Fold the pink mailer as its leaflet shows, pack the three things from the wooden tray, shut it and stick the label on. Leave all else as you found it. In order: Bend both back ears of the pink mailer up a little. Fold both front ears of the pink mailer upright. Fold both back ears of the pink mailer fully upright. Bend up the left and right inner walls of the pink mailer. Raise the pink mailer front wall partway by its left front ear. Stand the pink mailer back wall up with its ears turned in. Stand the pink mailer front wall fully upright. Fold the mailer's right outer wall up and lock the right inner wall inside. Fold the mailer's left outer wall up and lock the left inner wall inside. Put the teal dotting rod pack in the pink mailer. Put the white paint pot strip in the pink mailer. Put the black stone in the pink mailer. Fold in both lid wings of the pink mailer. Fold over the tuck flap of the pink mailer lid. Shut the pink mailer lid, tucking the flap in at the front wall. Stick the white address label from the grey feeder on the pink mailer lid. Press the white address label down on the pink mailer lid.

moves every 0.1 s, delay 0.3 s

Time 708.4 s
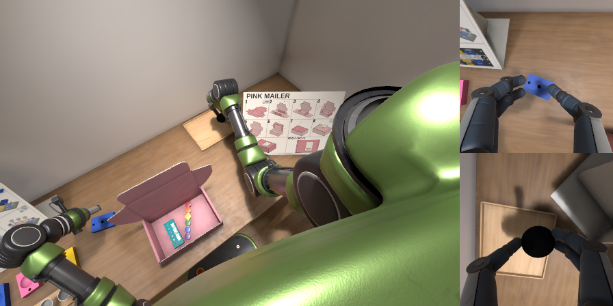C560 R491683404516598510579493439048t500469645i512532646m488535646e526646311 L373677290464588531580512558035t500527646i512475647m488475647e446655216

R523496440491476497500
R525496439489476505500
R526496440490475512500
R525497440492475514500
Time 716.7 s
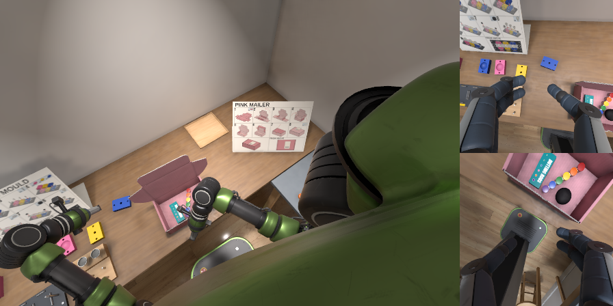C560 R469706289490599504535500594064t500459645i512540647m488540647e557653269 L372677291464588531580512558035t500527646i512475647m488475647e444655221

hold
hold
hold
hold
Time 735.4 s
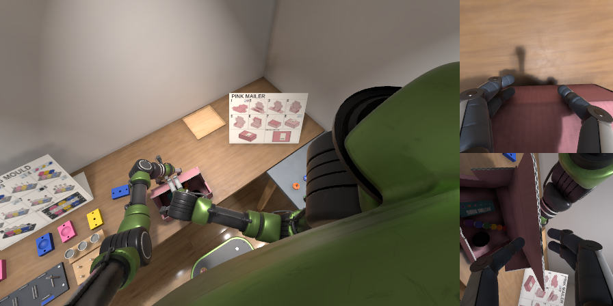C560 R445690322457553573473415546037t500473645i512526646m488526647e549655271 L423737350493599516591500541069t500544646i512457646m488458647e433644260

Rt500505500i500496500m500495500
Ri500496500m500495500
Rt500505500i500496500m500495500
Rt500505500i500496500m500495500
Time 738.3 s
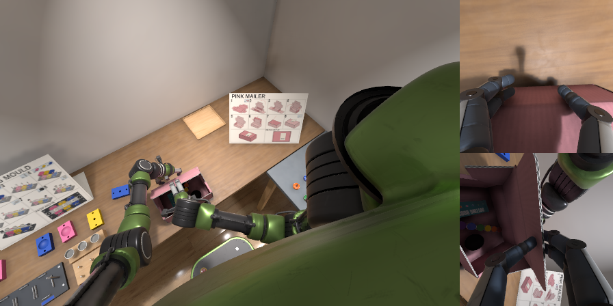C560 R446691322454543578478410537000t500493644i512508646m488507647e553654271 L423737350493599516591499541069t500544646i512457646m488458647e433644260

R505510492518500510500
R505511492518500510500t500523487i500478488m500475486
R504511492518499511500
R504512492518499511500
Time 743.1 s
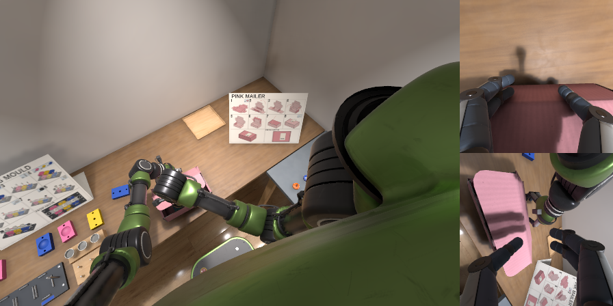C560 R446685322467575558463433565043t500470646i512529647m488529646e536655275 L423737351493598516591500541070t500544645i512457646m488457647e433644260

R505531495494499497500
R505525494495500497500
R505522493496500498500t500499500
R504520493
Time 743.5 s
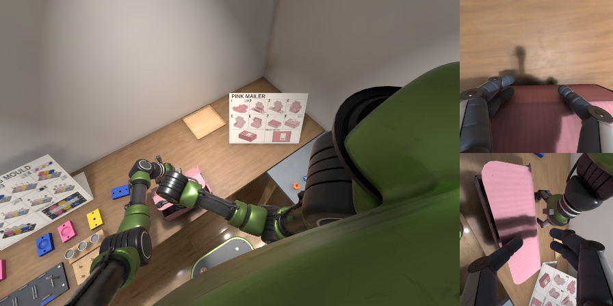C560 R447695321469578554461438568043t500470645i512529647m488529646e538655274 L423737350493599516591499541070t500544646i512457646m488457647e433644260

R504521493
R503521495
R502521497
R500520501
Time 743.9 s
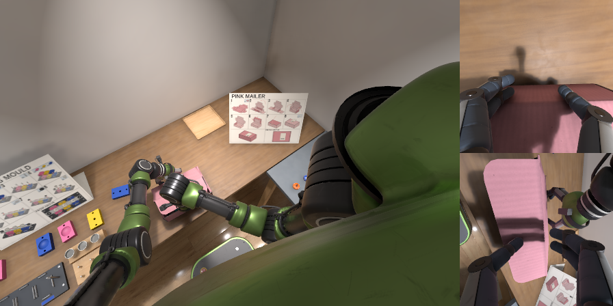C560 R448703319471582549459443571042t500470645i512529647m488529646e538655274 L423737351493599516591499541070t500544646i512457646m488457647e433644260

R497519505t500498501
R494518509
R492516512
R493516512
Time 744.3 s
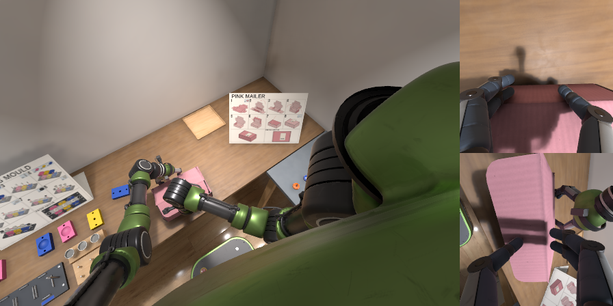C560 R449710318471582549459443571043t500470645i512529647m488529646e539655274 L423737351493598516591500541070t500544646i512457646m488457647e433644260

R496517508501500500500t500501500 Lt500500499
R499519502t500502500
R502520496
R504518493t500503500
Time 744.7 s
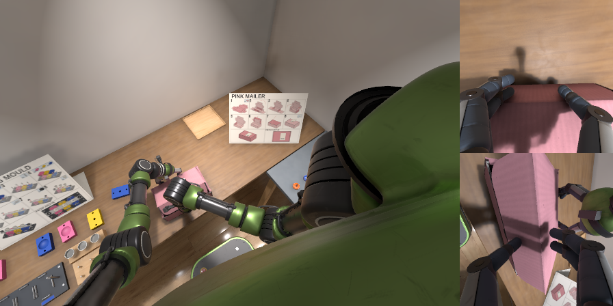C560 R447716321471582549459443571045t500467646i512529647m488529646e536655275 L423737351493598516591500541070t500544646i512457646m488457647e433644260

R504513495
Rt500503499
R501502499m500499501 Lm500501499
Rt500504499i500498500m500499500
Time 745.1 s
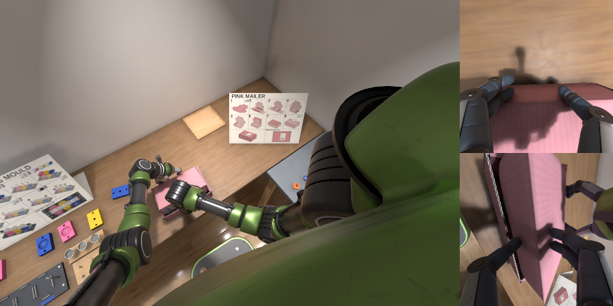C560 R447723321471582549459443571045t500468646i512530647m488530646e536655275 L423737351493598516591500541070t500544645i512457646m488457647e433643260

Rt500507498i500495499m500496499
Rt500507499m500495499 Lt500501501
R501501499499500499500t500504500i500497500m500497500 L499494499t500494500i500506500m500506500
R503504496496500498500t500501500i500499500m500500501 L490477500t500488500i500512500m500513500
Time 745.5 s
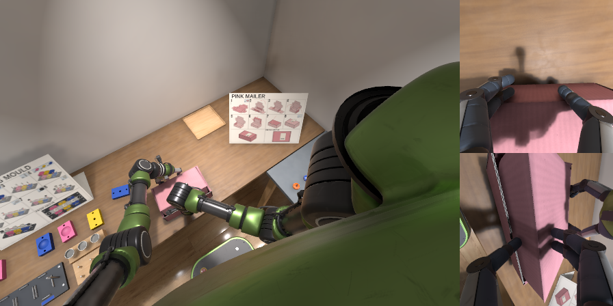C560 R447724320471582550459443571046t500468645i512531647m488531647e536655275 L423737351493598516591500541069t500544645i512457646m488457646e433643260

R505508492492500496500t500498500i500501500m500501500 L479462499501501501500i500512500m500512501
R506511489489500494500 L466460490504502504500t500488500i500512500m500512500
R507513488489500493500 L458469479507504507500t500488500i500512500m500511500
R506515489490500494500 L453480468511505511500t500494500i500504500m500504500
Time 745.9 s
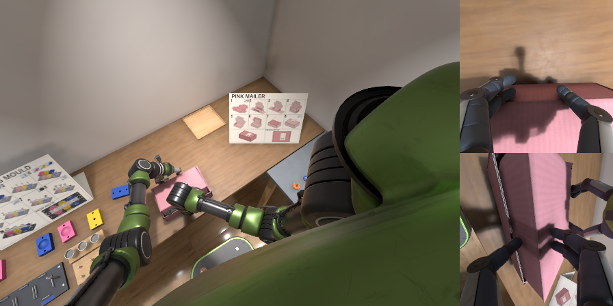C560 R447725320471583548458444571046t500468646i512531647m488531647e536655275 L422735351494599516591499541061t500540645i512462647m488462646e433644259

R505515492493500496500m500498500 L451485463513507513500t500489497i500509498m500509498
R503514496 L450490460514507516500t500496500i500504500m500504500
R502513498m500497500 L450491460514508518500i500504500
R502511499499500499500i500497500 L450492461514508519500t500497500i500503500m500503500
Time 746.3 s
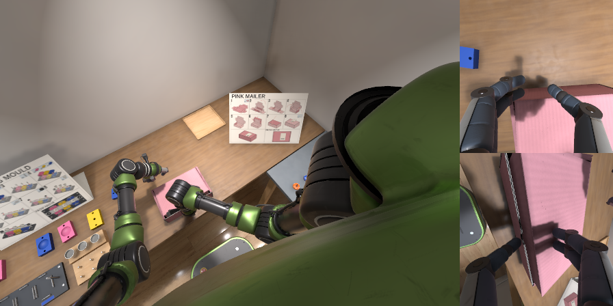C560 R450729316477590538455456577050t500467645i512534647m488534646e533655276 L409723346488596523593503537034t500526645i512475647m488475646e432649248

R501509499 L451492461513508519500t500501501i500500501m500499501
Ri500497500m500496500 L451492461511508520500t500496499i500503499m500503499
R501496500500499500500i500497500 L451492461510508521500t500501501i500500501m500499501
R502477501500497501500 L450492461509508521500m500501500
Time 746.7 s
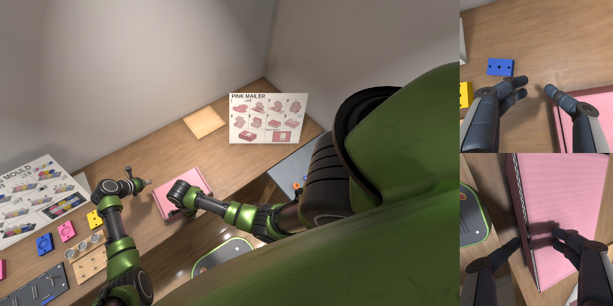C560 R450734315479591535454459579050t500467645i512533647m488534647e531655277 L391720333473587541594515530025t500521645i512479646m488479646e435653233

R503459503500493503500 L450493461508508522500
R507453506499485507500i500501500m500501500 L450492462506508522500
R511459509499478510500 L451492462505508522500
R516466513499472512500 L451491462504508522500
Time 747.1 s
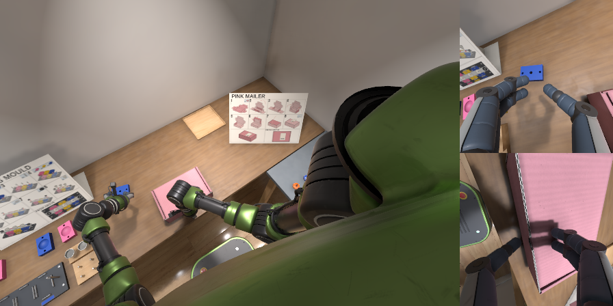C560 R450733315479591535453459578047t500467645i512531647m488531647e532655277 L373717320459573555591533524024t500520645i512480647m488479646e439655224

R519471517500470513500 L451492461503508523500
R521473519501470512500 L450493462502508523500
R522475520502470512500 L449492462500508523500
R521476521503470511500 L449492462499508523500
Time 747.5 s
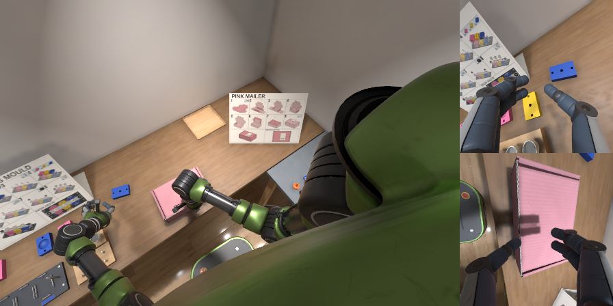C560 R453718318463589527441455567048t500467645i512532647m488531647e539655274 L356714308449556565582554518024t500521646i512479647m488480646e440655221

R521476521504470510500 L449492462498508523500
R522476521505470509500 L450492462497509522500
R522476521506469509500 L449492462495509522500
R522476521506469508500 L449491461494508521500
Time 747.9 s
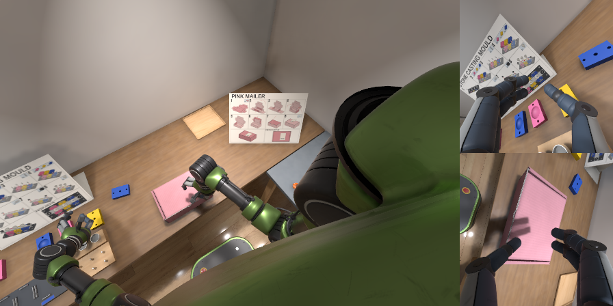C560 R459709325443582511429445543048t500467645i512532647m488532647e544655270 L338711295442540571566574512024t500521646i512479647m488480646e435655221

R521476521506469507500 L449491462493508521500
R521475522507469506500 L450491462492508521500
R521475522507469505500 L449491462491508521500
R522475522508468504500 L449491462489508520500
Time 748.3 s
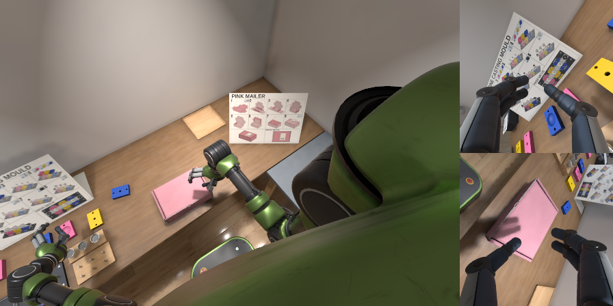C560 R466701332434575493425435512048t500467645i512532647m488532647e543655270 L320708282441528576546589502024t500521646i512479647m488480646e426653221

R520478519507472503500 L454491465490507517500
R513485513505481502500 L471493476492505511500
L487496488
R503498501501497500500
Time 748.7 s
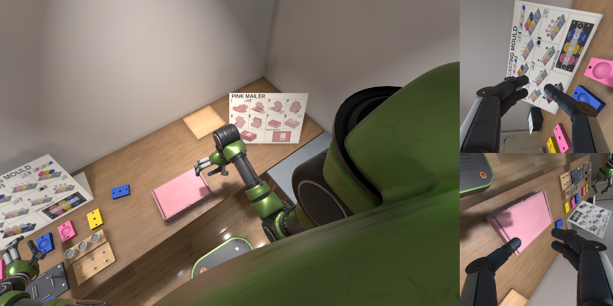C560 R474693339435572474431430480048t500467645i512532647m488532647e539655276 L302705269443521579522597490024t500521646i512479647m488480646e412649220

hold
hold
hold
hold
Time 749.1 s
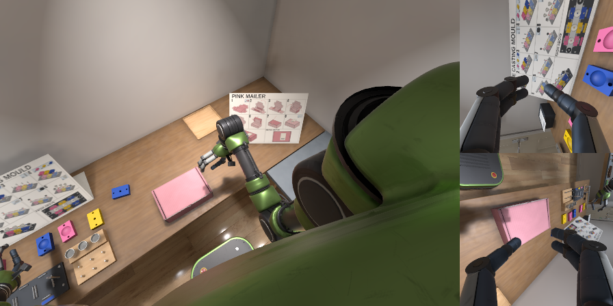C560 R477689342439572467437431466048t500467645i512532647m488532647e538655279 L294704263445521581512598482024t500521646i512480647m488480646e405646218

L501499501
R501500499
hold
hold
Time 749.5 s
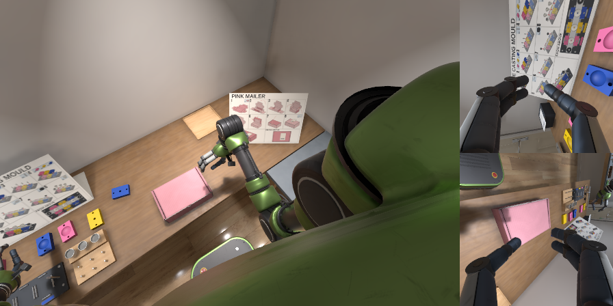C560 R477689342439572467437431466048t500467645i512532647m488532647e538655279 L294704263445522580512598482024t500521646i512480647m488480646e404646218

B500501500
B502505500
B504513501
B507523501
B509531501
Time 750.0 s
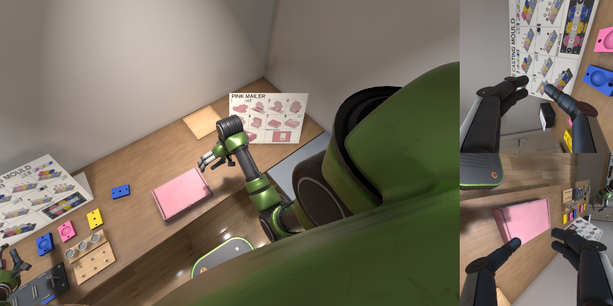C560 R477689342439572467437431466048t500467645i512532647m488532647e538655279 L294704264445522580512598482024t500521646i512480647m488480646e404646218

B512539502
B514546503
B516552503
B517556502
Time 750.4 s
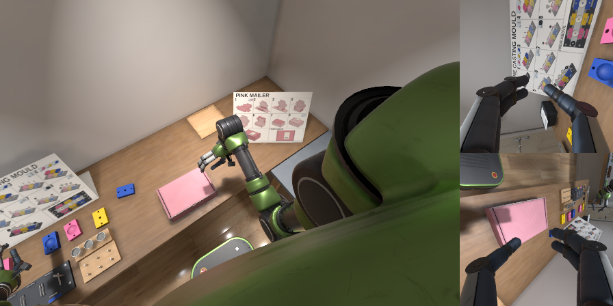C560 R476689342439572467437430466048t500467645i512532647m488532647e536655279 L293703264444522580512598482024t500521646i512479647m488480646e402645218

B518559503
B519562503
B519563503
B519564503
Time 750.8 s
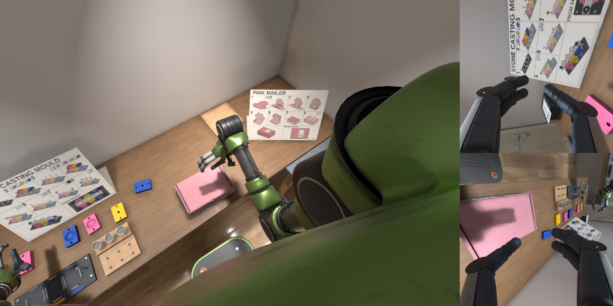C560 R477689342439572467437431466048t500467645i512532647m488532647e538655279 L294704264445522580512598482024t500521646i512480647m488480646e404646218

B519563503
B519561503
B517557503
B516553503
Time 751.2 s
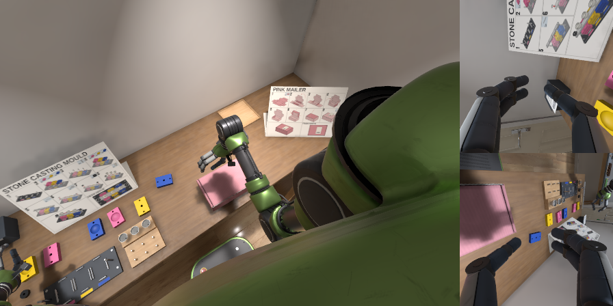C560 R477689342439572467437431466048t500467645i512532647m488532647e538655279 L294704264445522580512598482024t500521646i512480647m488480646e405646218

B514547502
B512540502
B510532502
B508525501
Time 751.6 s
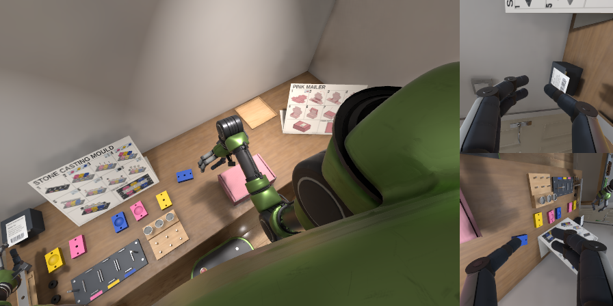C560 R477689342439572467436431466048t500467645i512532647m488532647e539655279 L295704264445522580512598482024t500521646i512480647m488480646e406646219

B505517501
hold
hold
hold
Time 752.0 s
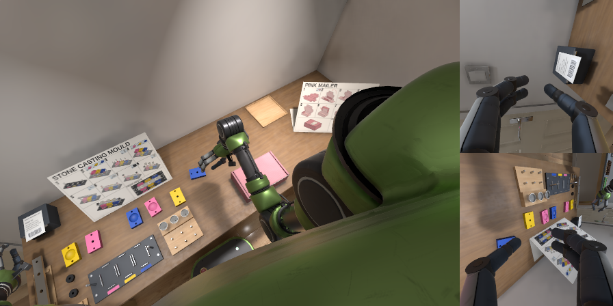C560 R478689342439572467436431466048t500467645i512532647m488532647e539655280 L295704264445522580512598482024t500521646i512480647m488480646e406646219

hold
hold
hold
L499500499
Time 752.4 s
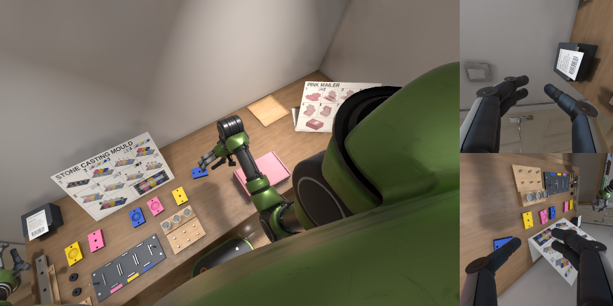C560 R477689342439572467437431466048t500467645i512532647m488532647e538655279 L295704264445522580512598482024t500521646i512480647m488480646e405646219

hold
hold
hold
hold
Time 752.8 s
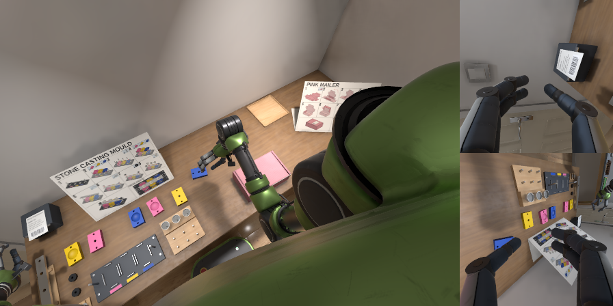C560 R477689342439572467436431466048t500467645i512532647m488532647e538655279 L294704264445522580512598482024t500521646i512480647m488480646e405646218

hold
hold
R501501500 L501500500
R501505499e500506501 L501504499e500505500
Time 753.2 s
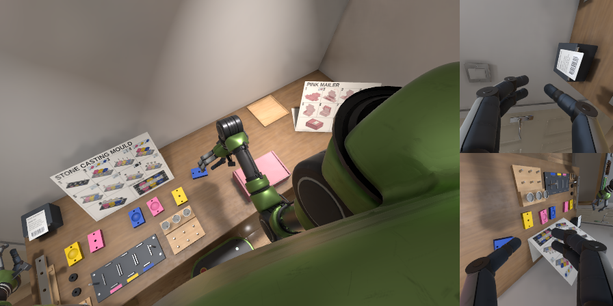C560 R477689342439572467437431466048t500467645i512532647m488532647e538655279 L294704264445522580512598482024t500521646i512480647m488480646e405646218

R502512499e500513501 L502512500e500513500
R502521499e500521500 L502520499e499521500
R502528500e500525500 L502528500e498524500
R501532500e500526500 L501530500e497525500
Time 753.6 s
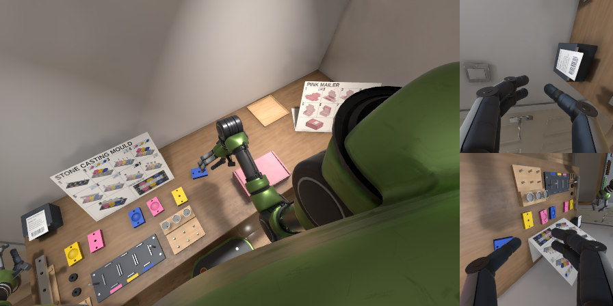C560 R477689342439572467437431466048t500467645i512532647m488532647e538655279 L294704264445522580512598482024t500521646i512480647m488480646e405646218

R501530500e500526500 L501529500e497525500
R501526500e500526501 L501525500e499525500
R501524500e500526501 L501523499e499525500
R502525500e500526501 L501524499e499525500
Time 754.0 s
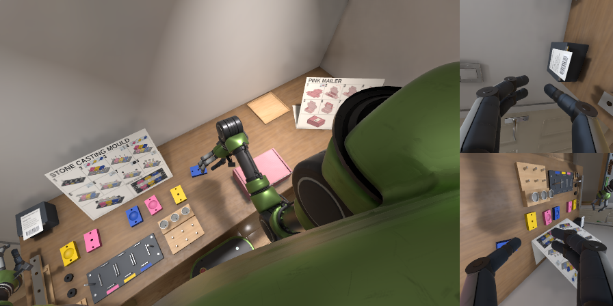C560 R477691342439572467437431466048t500467645i512532647m488532647e538655279 L294705264445522580512598482024t500521646i512480647m488480646e404645218

R502524500e500526501 L501524499e500526500
R502525499e500526501 L501524500e500526500
R501525499e500526501 L501524500e500526500
R501524499e499526501 L501522500e501526500
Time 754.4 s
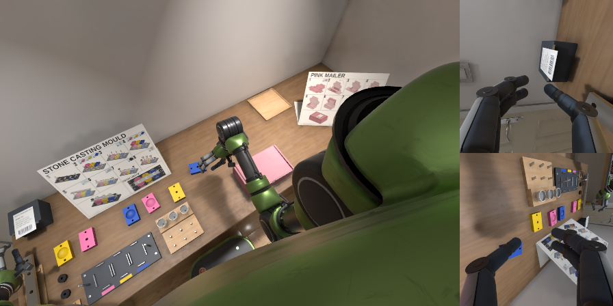C560 R477691342439572467437431466048t500467645i512532647m488532647e538655279 L294706264445522580512598482024t500521646i512480647m488480646e404645218

R501518500e499525502 L501517500e502526500
R501510500e499517502 L501509500e502518500
hold
hold
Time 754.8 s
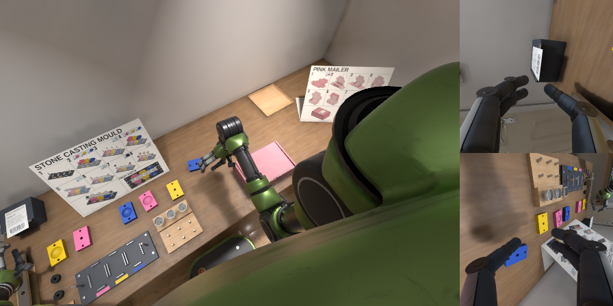C560 R477691342439572467437431466048t500467645i512532647m488532647e538655279 L294706264445522580512598482024t500521646i512480647m488480646e404645218

L502500499
hold
hold
Rt500503500i500496500m500497500 L499501510
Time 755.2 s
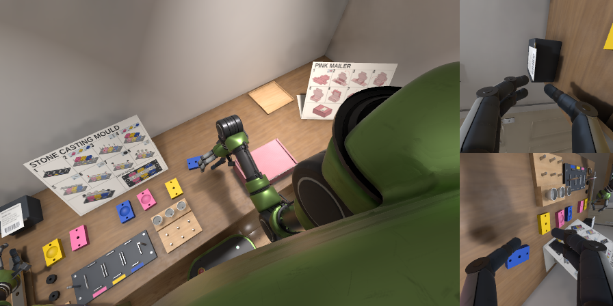C560 R477689342439572467437431466048t500467645i512532647m488532647e538655279 L294704264445522580512598482024t500521646i512480647m488480646e405646218

Rt500512500i500488500m500488500 L498502520500501500500
Ri500488500m500488500 L496503528501502500500
Rt500511500i500489500m500489500 L495503529501502501500
Rt500507498i500494498m500494498 L492502528
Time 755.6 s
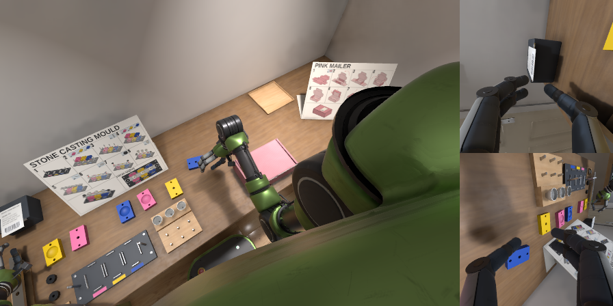C560 R477689342439572467437431466046t500468645i512531647m488531647e538655279 L294704265445522580512598482024t500521646i512480647m488480646e404646219

Rt500502500i500497500m500497500 L490500526
Rt500507498i500494498m500494498 L491500520500501500500
Rt500513495i500490497m500490497 L493499514
Rt500501500i500499500m500499500
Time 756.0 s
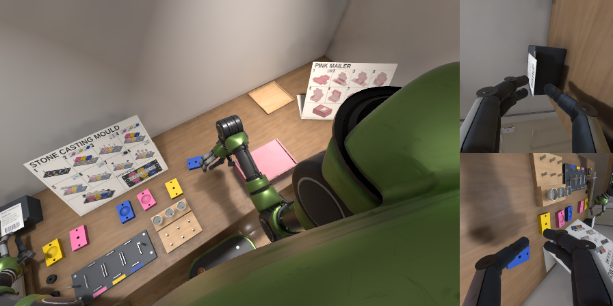C560 R477689342439572467437431466021t500481645i512518646m488518646e538655279 L292706275446520582511598483024t500521646i512480647m488480646e399643222

Rt500495502i500504502m500504502
hold
hold
Rt500499501i500501500
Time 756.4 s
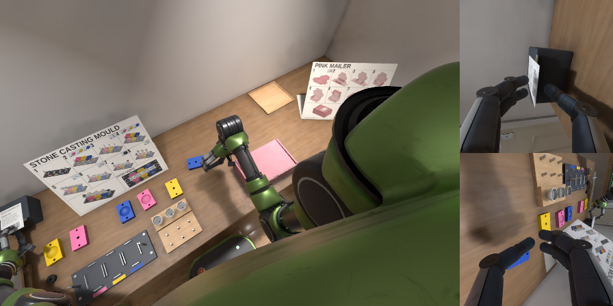C560 R477689342439572467437431466009t500487643i512513645m488513645e538655279 L289706280447520582511598483024t500521646i512480647m488480646e394639225

Lt500496500i500505499m500504500
Lt500495500i500506499
Lt500495500m500504500
Lt500495500i500505500m500504500
Lt500495500i500504500m500504500
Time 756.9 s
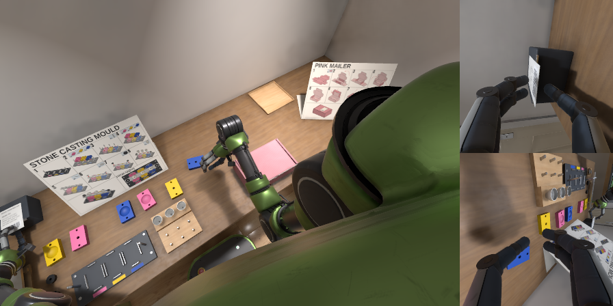C560 R477689342439572467437431466020t500481646i512518647m488518647e538655279 L289706280447520582511598483023t500521646i512480647m488480646e394639225

Lt500495500i500504500m500504500
Lt500495500i500505500m500504500
Lt500495500i500505500m500504500
Lt500495500i500505500m500504500
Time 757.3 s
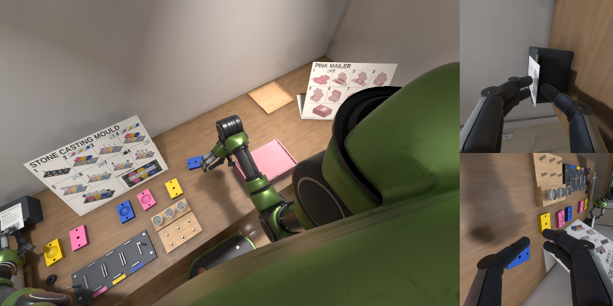C560 R477689342439572467437431466020t500481646i512518647m488518647e538655279 L289706280447520582511598483011t500514646i512486646m488485646e394639225

Lt500495500i500505500m500505500
Li500505500m500505500
Lt500500499i500500499m500505500
Lt500496498i500503498m500501499
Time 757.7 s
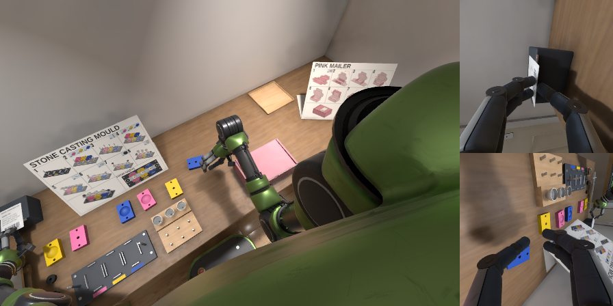C560 R477689342439572467437431466020t500481646i512518647m488518647e538655279 L289706280447520582511598483001t500509646i512491647m488489646e394639225

Lt500489495i500507496m500505497
Lt500484492i500512495m500509495
Lt500483492i500513495m500511495
hold
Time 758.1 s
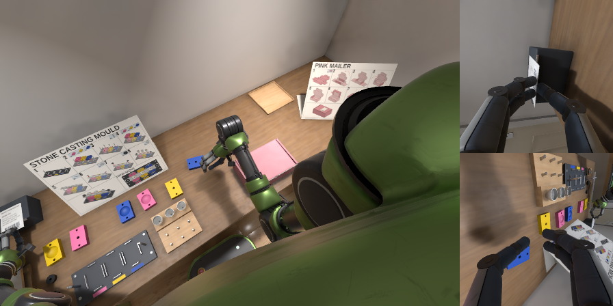C560 R477689342439572467437431466020t500481646i512518647m488518647e538655279 L289706280447520582511598483000t500508646i512492647m488493647e394639225

L503498497t500485492i500513494
L505496494i500514494m500512495
L508492489
L512488484
